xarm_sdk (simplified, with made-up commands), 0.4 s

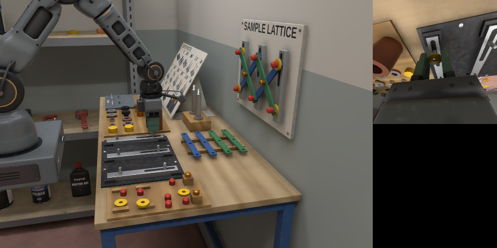R 473 90 59, 0 0 -100, -5 -100 0, 28. Base. Camera 298 -921 440, 26 90 -34, 96 -28 0
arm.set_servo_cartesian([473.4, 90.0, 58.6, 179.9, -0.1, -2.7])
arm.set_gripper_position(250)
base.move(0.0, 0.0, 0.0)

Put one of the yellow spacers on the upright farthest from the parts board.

arm.set_servo_cartesian([473.5, 90.1, 53.6, 180.0, -0.1, -2.7])
arm.set_gripper_position(3)
